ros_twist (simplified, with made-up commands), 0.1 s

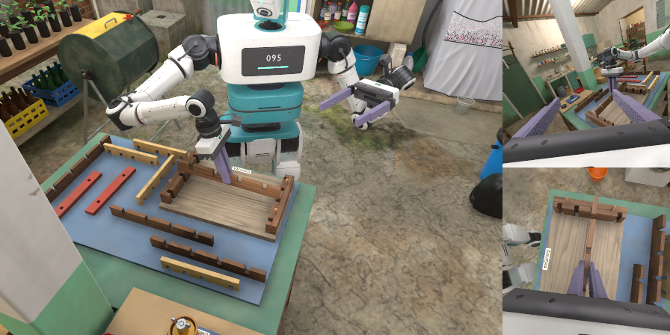R 403 -181 974, 13 24 -96, 88 -47 0, 11. L 389 148 1172, 42 -90 -14, -90 -39 -19, 128. Base. Camera 1139 -240 1701, -72 13 -68, 16 99 2

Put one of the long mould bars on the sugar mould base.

right_twist: {linear: {x: 0.001, y: 0.000, z: -0.022}, angular: {x: -0.04, y: 0.02, z: 0.00}}
right_gripper: {position: 0.000}
left_twist: {linear: {x: 0.000, y: 0.000, z: 0.000}, angular: {x: 0.00, y: 0.00, z: 0.00}}
left_gripper: {position: 0.128}
cmd_vel: {linear: {x: 0.000, y: 0.000}, angular: {z: 0.00}}
